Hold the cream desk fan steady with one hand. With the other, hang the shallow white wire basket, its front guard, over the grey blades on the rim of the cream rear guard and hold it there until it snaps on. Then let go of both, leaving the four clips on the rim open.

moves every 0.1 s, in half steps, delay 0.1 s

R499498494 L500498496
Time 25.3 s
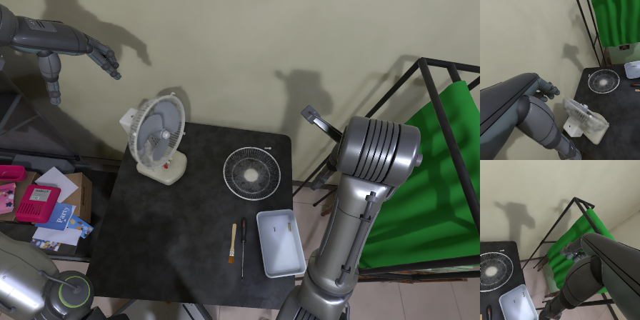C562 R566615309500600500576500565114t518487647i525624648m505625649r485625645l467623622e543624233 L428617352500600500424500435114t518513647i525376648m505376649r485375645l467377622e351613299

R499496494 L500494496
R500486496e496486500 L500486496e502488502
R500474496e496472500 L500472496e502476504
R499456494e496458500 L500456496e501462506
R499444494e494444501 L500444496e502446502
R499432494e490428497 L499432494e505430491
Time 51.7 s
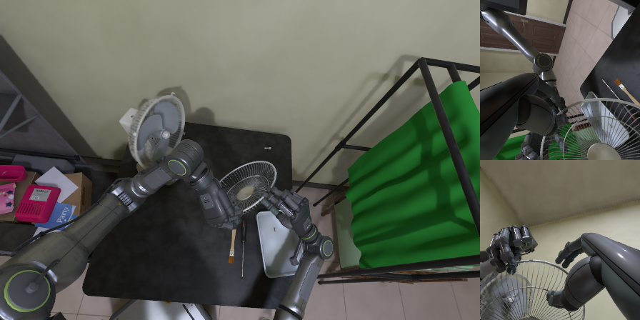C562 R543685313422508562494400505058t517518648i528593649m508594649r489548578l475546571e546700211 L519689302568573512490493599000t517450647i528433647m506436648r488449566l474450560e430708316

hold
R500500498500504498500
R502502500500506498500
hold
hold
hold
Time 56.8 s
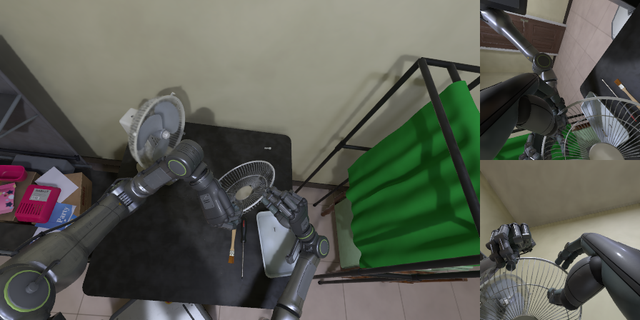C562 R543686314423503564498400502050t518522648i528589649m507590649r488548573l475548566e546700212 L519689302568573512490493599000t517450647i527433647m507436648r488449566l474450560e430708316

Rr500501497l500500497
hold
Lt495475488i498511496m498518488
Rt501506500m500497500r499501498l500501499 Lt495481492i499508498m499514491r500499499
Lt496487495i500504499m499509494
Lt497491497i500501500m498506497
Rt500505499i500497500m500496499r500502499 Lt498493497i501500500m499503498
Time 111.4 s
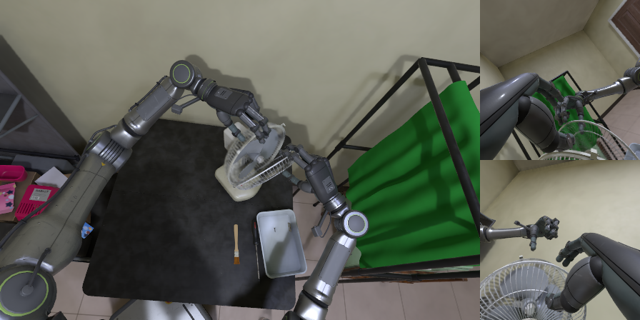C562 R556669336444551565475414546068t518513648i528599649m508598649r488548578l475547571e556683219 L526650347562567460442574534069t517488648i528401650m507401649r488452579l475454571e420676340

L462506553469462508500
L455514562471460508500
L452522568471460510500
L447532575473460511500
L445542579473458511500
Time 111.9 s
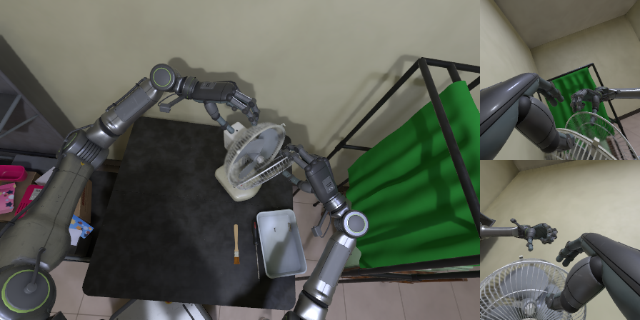C562 R556669336444551565476414546068t518513648i528599649m508598649r488548578l475547571e556683219 L518652358568563463433574501070t517488648i528401650m507401649r488452579l475454571e403676339

L443554581473458513500
L441564582473458513500
L443576577473458513500
L444586573474460515500
L449598563472460516500
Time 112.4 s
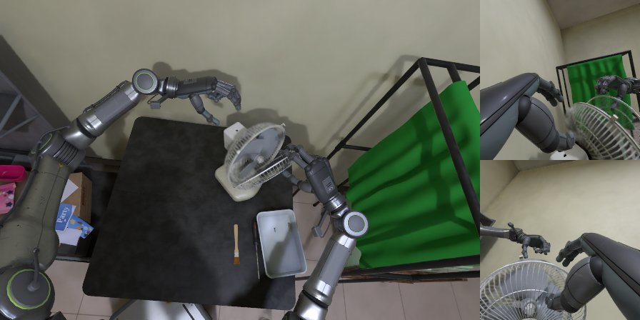C562 R556669336444551565476414546068t518513648i528599649m508598649r488548578l475547571e556683219 L507663375572563471431565468070t517488648i528401650m507401649r488452579l475454571e388675336

Rt500500501 L456606554469462514500
L465614541467464512500
L471620530467464510500
L480626519465466508500
L489630507465466506500
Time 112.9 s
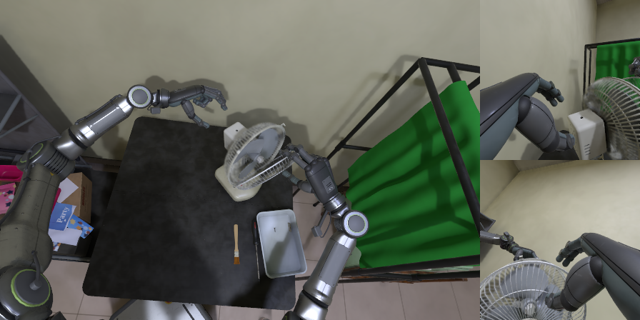C562 R556669336444551565475415546068t518513649i528599649m508598649r488548578l475547571e557683219 L499685387573564476438548439070t517488648i528401650m507401649r488452579l475454571e381681330

Rt500500499 L498630496462468505500
L504630485462468503500
L513630476462468501500
L520628469462468499500
L531626460461468497500
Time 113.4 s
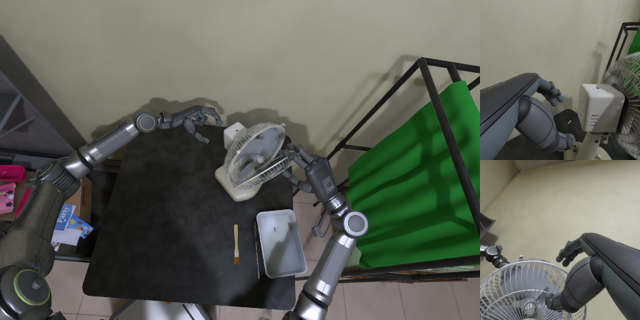C562 R556669336444551565475415546068t518512648i528599649m508598649r488548578l475547571e557683219 L499711387577559476453527416070t517488648i528401650m507401649r488452579l475454571e383696320

L543622453461470497500
L558614447465472496500
Rt500501500 L570602443471476495500
L580580448479482496500
L585556455488490497500
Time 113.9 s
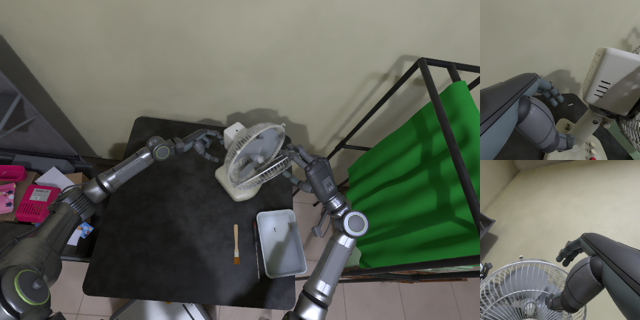C562 R556669336444551565475415546069t518512648i528599649m508598649r488548578l475547571e556683219 L508735378583551478472505404070t517488648i528401650m507401649r488452579l475454571e393713306

Rt500502500 L582536466
L574526475498498500500
L560518481
L545512487
L527506491
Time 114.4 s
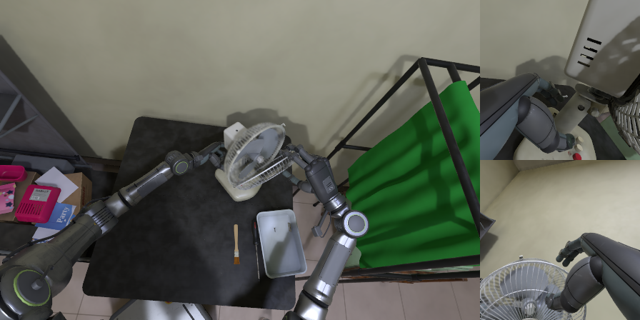C562 R556669336444551565475415546068t518513648i528599649m508598649r488548578l475547571e556683219 L524744372585548479476500403070t517488648i528401650m507401649r488452579l475454571e408721300

hold
hold
Lt500497500i500501500m500502500
Rt499500500 Lt500493500i500504500m500505500
Lm500505500
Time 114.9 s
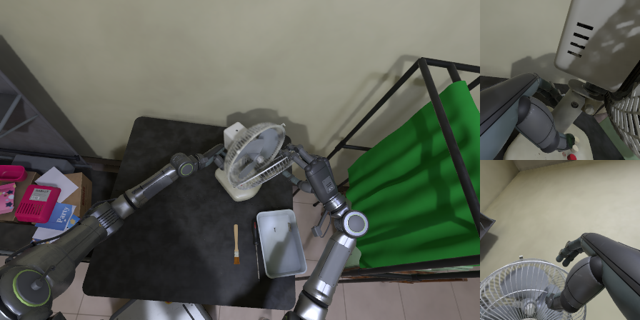C562 R556669336444551565475414546067t518513648i528599649m508598649r488548578l475547571e556683219 L527745371585548479476500403068t517487648i528401650m507402649r488452579l475454571e412721299

Li500504500m500505500
Lt500496500i500505500m500505500
Li500505500m500505500
Rt500500501 Lt500496500i500506500m500505500
Lt500496500i500506500m500505500
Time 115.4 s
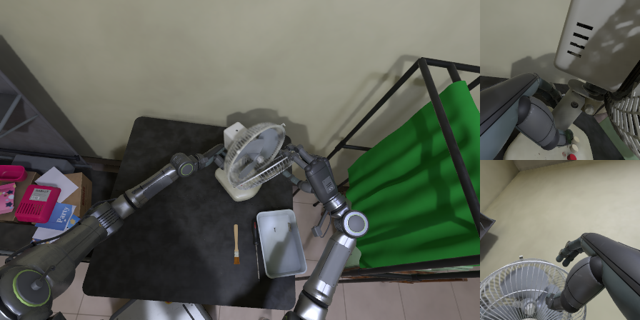C562 R556669336444551565476414546068t517513648i528599649m508598649r488548578l475547571e556683219 L527745371585548479476500403053t518480648i528409650m507410649r488452579l475454571e412721299

Lt500496500i500506500m500505500
Rt501501500 Lt500496500i500506500m500505500
Lt500501500i500507500m500505500
Li500507500m500505500
Rt501500499 Li500507500m500501500
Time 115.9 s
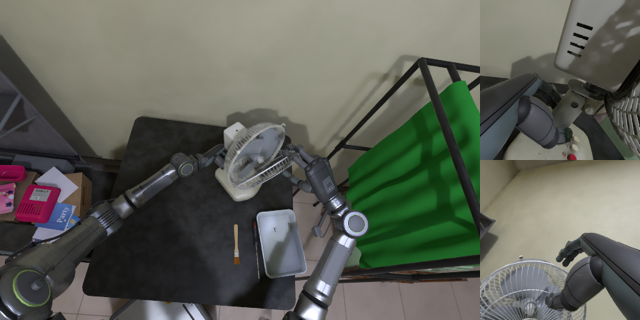C562 R556669336444551565475415546068t518513649i528599649m508598649r488548578l475547571e556683219 L527745371585548479476500403042t518477648i528418650m507416650r488452579l475454571e412721299

Lt500497499i500502499m500502499
Lt501481497i499509497m500508497r500500498l500500498
Lt503465491i498516495m499516494r500500496l500500497
Lt504456485i497522492m499522491l501500497
Rt500501500 L500496496r500500496l501499497
Lt504457485i497523492m499523491r500500497l501499497
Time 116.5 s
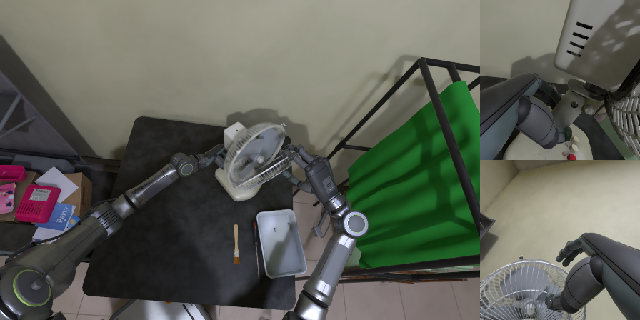C562 R556669336444551565475414546068t518512648i528599649m508598649r488548578l475547571e556683219 L527745371585548479476500403037t518475648i528422649m507418649r488452575l475454568e412721299

Lr500500497
Lr500500497l500500497
Rt499501500
Lr500499497l500499497
hold
R498496498t500500501 Lr499499497l500499498
R496496500500500498500
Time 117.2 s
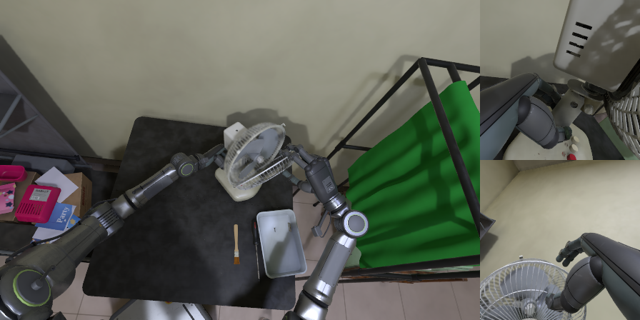C562 R556669336444551565475414546068t518513648i528599649m508598649r488548578l475547571e556683219 L527745371585548479476500403037t518474648i528422649m507418649r489452569l475452562e412721299

R492494503498498496500
R491492505497498494500 Lr500498499l500499499
R489490507495498493500
R487490512495500491500t500500499m500499500
R484490514495500489500t500506499i500496500m500496499r500500499l500500499
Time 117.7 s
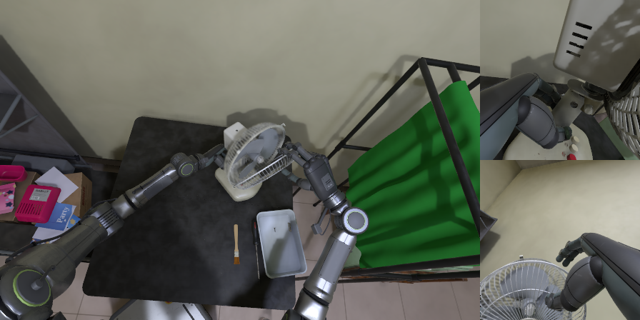C562 R555669337444553564473416547068t518512649i528599649m508598649r488548578l475547571e556681221 L527745371585548479476500403037t518474648i528422649m507418649r488450567l474451561e412721299

R482488516493500489500r500500498l500500498
R480488517493498489500t500507500i500495500m500496499r500500497
R480488517492498487500t500499500i500501500m500501500r500500501l501500501
R480488519492498487500i500501500
R480488519492498487500t500499500i500499500m500500501
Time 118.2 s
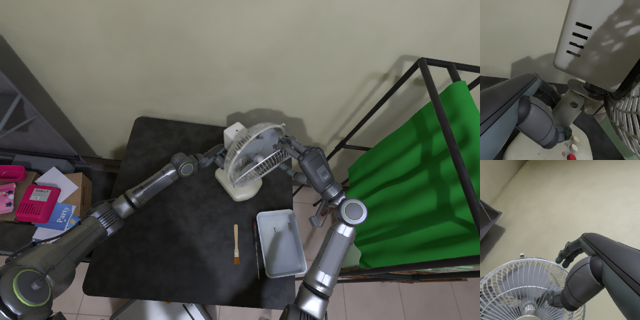C562 R552667341448560561466421551058t518518648i528594649m507594648r488548576l474547569e555676224 L527745371585548479476500403037t517474648i528422649m507418649r488450567l474451561e412721299

R480490517492498487500l500500501
R482492516492498487500t500502500
R484492514495498489500
R485492512495500491500
R487494510495500493500
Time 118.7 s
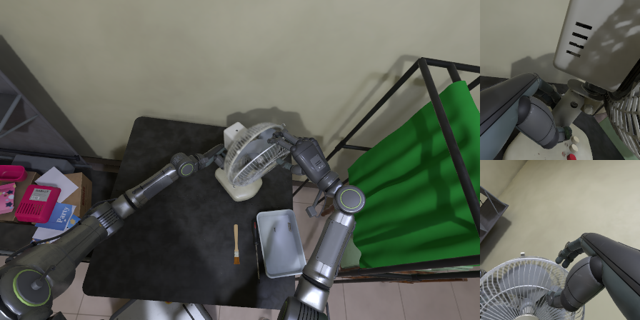C562 R548666345453568556459427554059t518517648i528594649m508594649r488548579l475546571e554669229 L527745371585548479476500403037t517474648i528422649m507418649r488450567l474451561e412721299

R489494505497500492500
R490494503
hold
hold
hold
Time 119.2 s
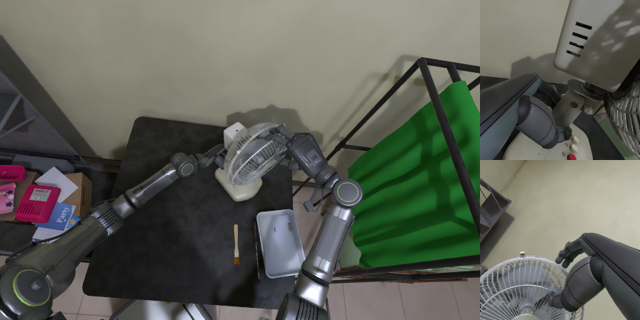C562 R547666347456571555455430555059t518517648i528594649m508594649r488548579l475546571e553667231 L527745371585548479476500403037t518474648i528422649m507418649r488450567l474451561e412722299

hold
R498496496t500501500i500498500m500498500
Rt500505500i500495500m500495500
Ri500495500m500495500
Ri500495500m500495500
Rt500499500i500499500m500495500
Rt500501500m500499500
Rt500506499i500498499m500498499r500500499l500500499
Rt501511499i500496499m500497499r500500496l501500497
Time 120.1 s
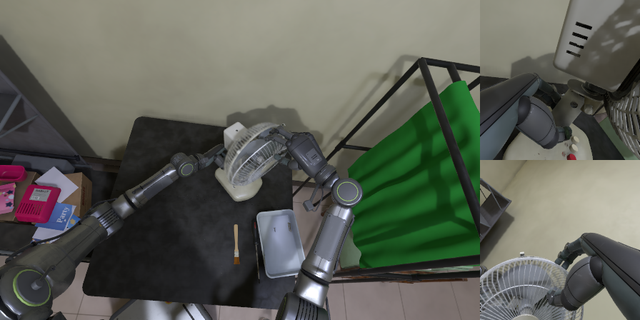C562 R547666347456571555455430555051t518519648i528589649m507588650r488548579l475546571e553666231 L527745371585548479476500403037t518474648i528422649m507418649r488450567l474451561e412721299

Rt501511499
Rt501511499i499495500m500495499r500500496l501501497
Ri499494500r500500497l501501497
Rr500500497l501501497
Rr500500497l500500497
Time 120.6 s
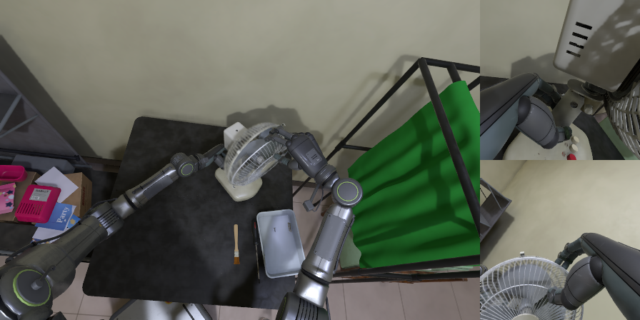C562 R547666347456571555455430556048t518522648i528588649m508588649r489548573l475547566e553666231 L527745371585548479476500403037t517474648i528422649m507418649r488450567l474451561e412721299

Rr500501497l500500497
Ri500495499r500501497
Rt500505499i500497499m500497499r500500499l500500499
Rt500501500i499500500m500500501r500499502l500500502
Rt500499500i500501500m500501500
Rm500501500
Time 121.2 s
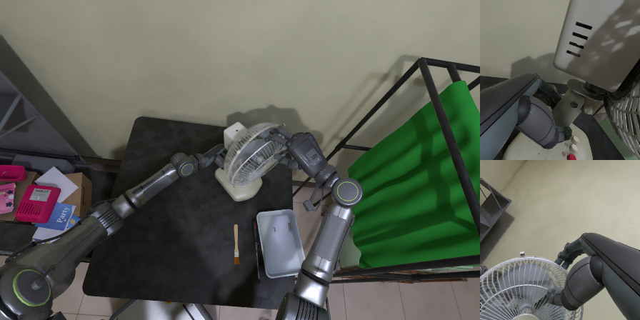C562 R547666347456571555455430556050t518521648i528589649m508588650r489548571l475547564e553666231 L527745371585548479476500403037t518474648i528422649m507418649r488450567l474451561e412721299

Rt500499500i500501500m500501499
Rt500499500i500501500m500501500
Rt500497500i500503500m500503500
Ri500502500m500502500
hold
Lt503457484r499499499
R499496494
R499496494502500502500
hold
R499496494
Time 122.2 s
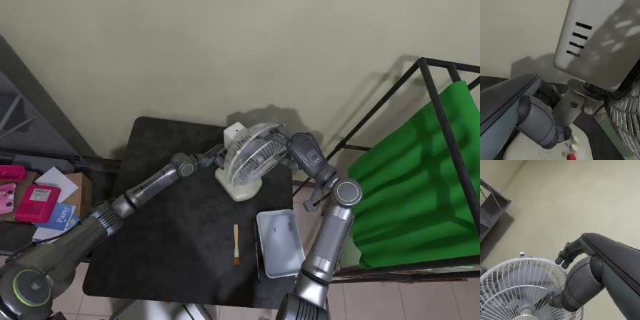C562 R547666347456571555456429555057t518517648i528592649m508592649r489548572l475547565e553667231 L527745371585548479476500403036t517474648i528422649m507418649r488449566l474450560e412722299

hold
hold
Rt500505500i500496500m500496500r499500506l500499506
Rt500506500i500494500m500494500
Rt500506500
Rt500501500i500499500m500499500
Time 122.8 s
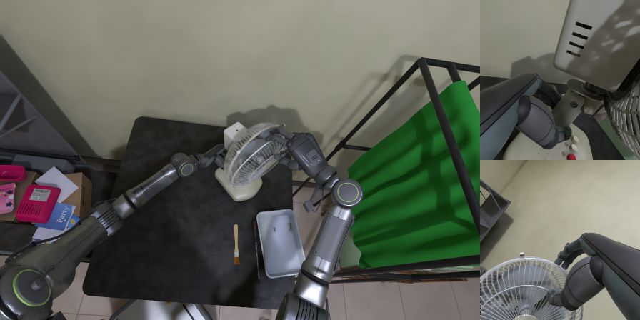C562 R547666347456570555456429555050t518520648i528588650m508588650r488548578l474546570e553667231 L527745371585548479476500403036t517474648i528422649m507418649r488449566l474450560e412722299

Rt501505499i500498499m500498499l501500499
Rt501509499i500496499m500496498r500501497l501501497
Rt501511499i500495499m500495498r500500496
Rl501501497
Rt501511499i499494499m499495499r500500497l501501497
Rr500500497
Rr500501497l500500497
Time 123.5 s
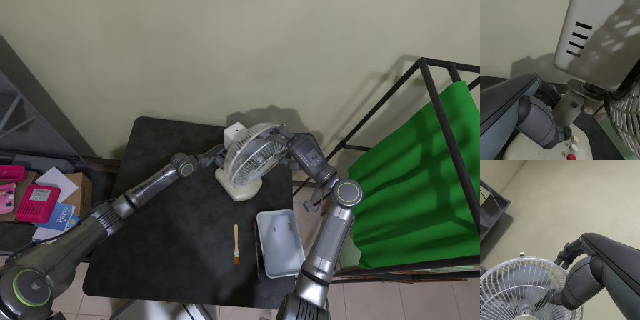C562 R547666347456571555456429555048t518522648i528587649m507587649r488548574l475548566e553667231 L527745371585548479476500403036t517474648i528422649m507418649r488449566l474450560e412722299

Rm500495499r500501497l500500497
hold
Rr500501497l500501497
hold
R498498496
R496496498500500500500t500510498r500501498l500501499
R492496503498498498500
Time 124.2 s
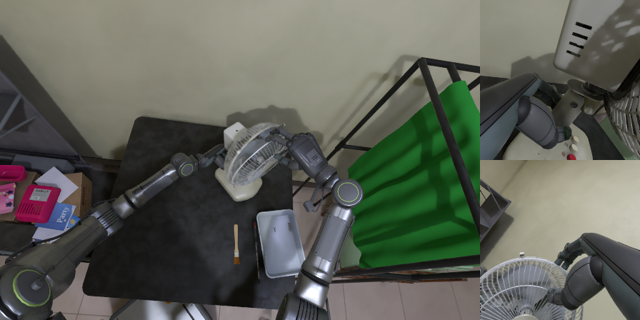C562 R547666347456571555456429555048t518522648i528587649m507587649r488549568l474549561e553667231 L527745371585548479476500403036t517474648i528422649m507418649r488449566l474450560e412722299

R491496505496498497500
R489494507496498497500r499501499
R489494507496498497500
R489496507496500497500
R489496507495500495500
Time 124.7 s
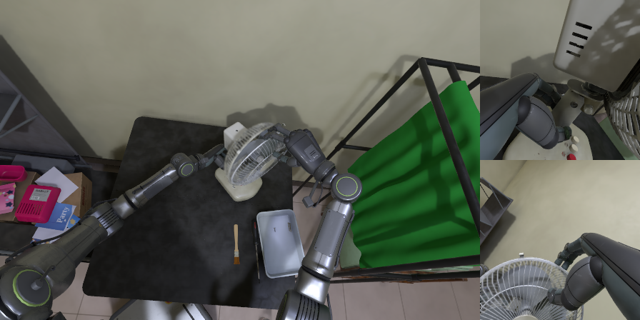C562 R545665349457573552453432557048t518522648i528587649m507587649r488551567l474550561e553663232 L527745371585548479476500403036t517474648i528422649m507418649r488449566l474450560e412722299

R489496507495500495500
R489496507495498495500
R489496507495498495500
R489496507494498497500
R489496507494498497500
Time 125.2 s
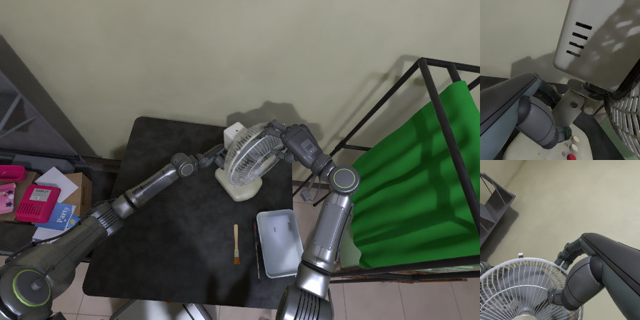C562 R543665351459577549451436559047t518522647i528587649m507587649r488551567l474550561e552658235 L527745371585548479476500403036t517474648i528422649m507418649r488449566l474450560e412722299

R489496505494498497500
R489496505495500495500
R489496505495500495500
R489496505495500495500
R490496503
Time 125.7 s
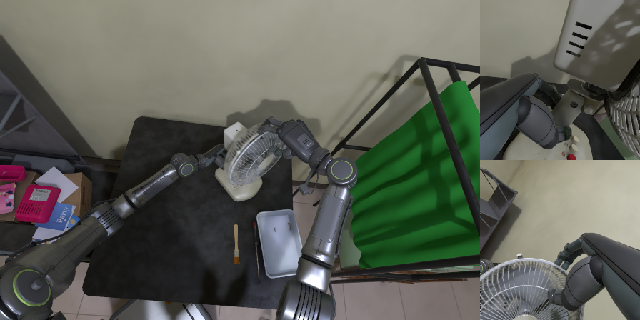C562 R542665354461581545448441562047t518522647i528587649m507587649r488551567l474550561e551651238 L527745371585548479476500403036t517474648i528422649m507418649r488449566l474450560e412722299

R490496501498498496500
R492496501498498496500
R492496501
R494498499498500498500
hold
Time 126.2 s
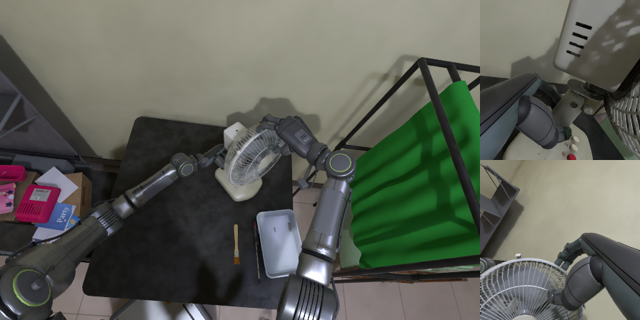C562 R541665355463583542446444563044t518523647i528585649m507585649r488551567l474550561e549644240 L527745371585548479476500403036t517474648i528422649m507418649r488449566l474450560e412722299

Rt501504500i500498500m500498500r500500501
R495500491t501502500i500498500m500497500l501500501
Rt500503500i500497500
Rt500505500i500496500m500496500r500501500l501500500
Rt500505500r500501499l500500499
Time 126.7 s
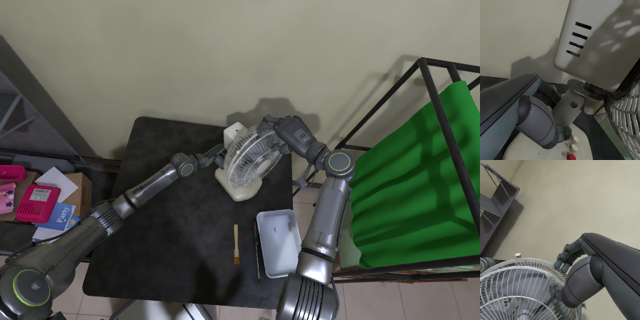C562 R541666356463583542446444563030t518532646i527580648m507580648r488551568l474550562e549643240 L527745371585548479476500403036t517474648i528422649m507418649r488449566l474450560e412722299

Rt501505500i500497500m500497500
R497498492t501503500r500500499
Rt500501500i500499500r500499501l501499501
R497498492t500501500r500499502l501499502
Rr500499503l501499503
hold
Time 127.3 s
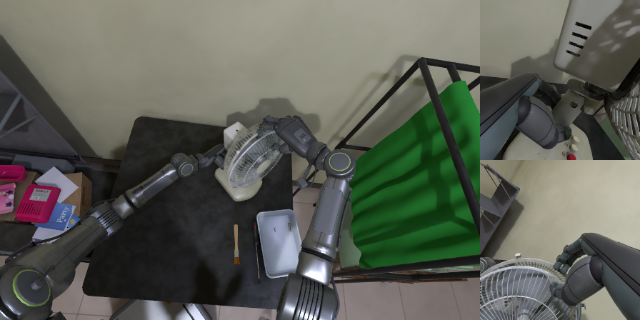C562 R541665355463583542446444563026t518534647i527576648m507578649r488550569l474549562e549642240 L527745371585548479476500403036t517474648i528422649m507418649r488449566l474450560e412722299

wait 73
Lt503456483i497522493m500523491
hold
hold
hold
hold
hold
hold
hold
hold
hold
hold
hold
hold
hold
hold
hold
hold
hold
hold
hold
hold
hold
hold
hold
hold
hold
hold
hold
hold
Lt504456483
hold
hold
hold
hold
hold
hold
hold
hold
hold
hold
hold
hold
hold
hold
hold
hold
hold
hold
hold
hold
hold
hold
hold
hold
hold
hold
hold
hold
hold
hold
hold
hold
hold
hold
hold
hold
hold
hold
hold
Lt505456483i497522493
hold
hold
hold
hold
hold
hold
hold
hold
hold
hold
hold
hold
hold
hold
hold
hold
hold
hold
hold
hold
hold
hold
hold
hold
hold
hold
hold
hold
hold
hold
hold
hold
hold
hold
hold
hold
hold
hold
hold
hold
hold
hold
hold
hold
hold
hold
hold
hold
hold
hold
hold
hold
hold
hold
hold
hold
hold
hold
hold
hold
hold
hold
hold
hold
hold
Ri500501500r500500501l501500501 Lt505456483i498521493m498523491
Rt500499500i500502500m500501500r500500502l501500502
R497498490t500497501i501505501m500503501r500498504l500500503
Rt500495501i501506501m500505501r500499504l501498506
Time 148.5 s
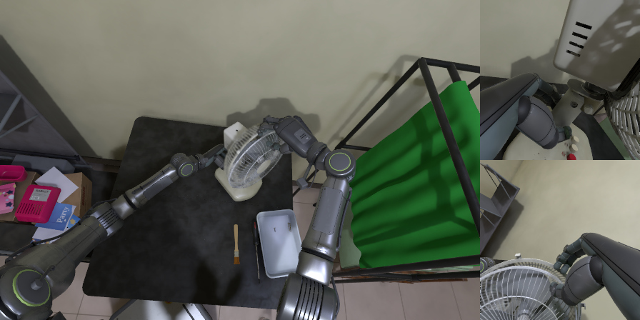C562 R541665355463583542446444563027t518533647i527577648m507578649r488550572l475548565e549642240 L527745371585548479476500403036t518474648i529422650m507418649r488449566l474450560e412722299

hold
Rt500496500i500502500m500502500r500500502l501498504
Rr500500502l500500502
R499496490r500500502l500500501
R501496488t500501500r500500502
R502496486r500499502
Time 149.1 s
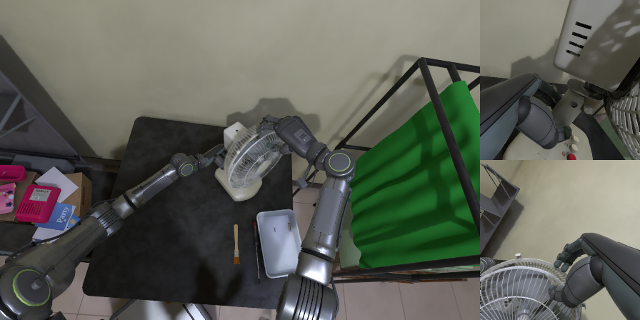C562 R541665355463583542446444563037t518528648i528583649m507583649r488549577l475546571e549643240 L527745371585548479476500403036t518474648i529422650m507418649r488449566l474450560e412722299

R502496486
R502496486
R502496486
hold
hold
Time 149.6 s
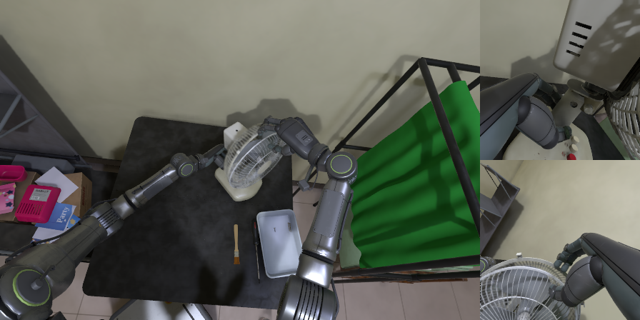C562 R542665354463583542446444563036t518529648i528583649m507583649r488548579l475546571e550646239 L527745371585548479476500403036t518474648i529422650m507418649r488449566l474450560e412722299

hold
hold
hold
R497496490
R497496488
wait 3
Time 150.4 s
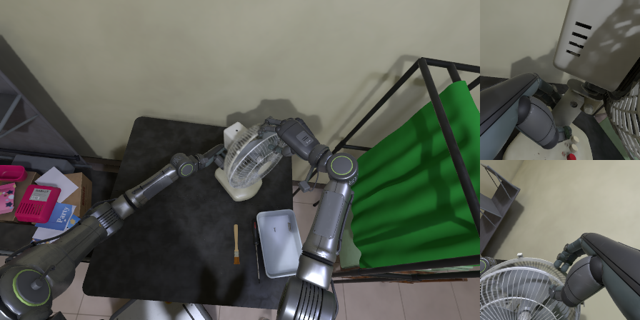C562 R542665353463583542446444563036t518529648i528583649m507583649r488548579l475546571e550647239 L527745371585548479476500403036t518474648i529422650m507418649r488449566l474450560e412722299

hold
Lt503470491i498514496m500515495
Lt501493499i499503499m500504499
Lt500501500i500499500m500499500
hold
Li500499500m500499500
Lt500500499
Lt500503500i500497500m500497500
Lt500505500i500490500m500493500r500502504l500502504
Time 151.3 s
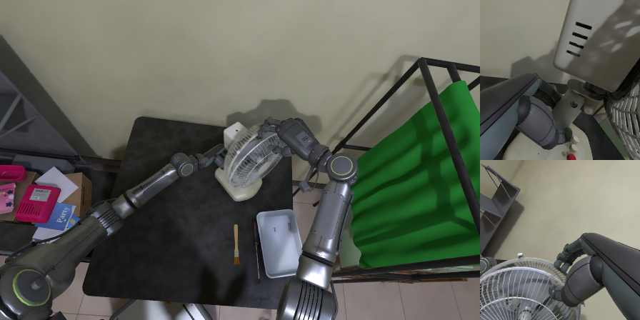C562 R542665353463583542446444563036t518529648i528583649m507583649r488548579l475546571e550648239 L527745371585548479476500403041t517477648i529419650m507416649r488449566l474450560e412722299

Lt500507500i500488499m500490499
Lt500507500i499488499m500489499r500502508l501502507
Lt501508500i499490500m500490500r500501506
Lt501509500i500490500m501490500
Lt500510500i500489500m501489500r500500502l500500502
